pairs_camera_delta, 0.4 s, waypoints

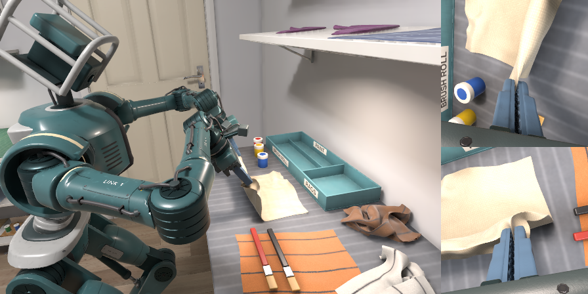R 74 91 785, 62 69 38, 13 39 -91, 3. L 53 22 957, 47 79 39, -87 49 7, 3. Base. Camera 498, -7 -92 -39

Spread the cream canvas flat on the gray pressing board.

R: position x=-30 y=+33 z=+10 rotation rx=-0.9 ry=-3.3 rz=+7.9 grip=+2 | L: position x=-30 y=+34 z=+10 rotation rx=-1.7 ry=-4.1 rz=+10.0 grip=+2 | base forward=+0 left=+0 turn_left=+0.0
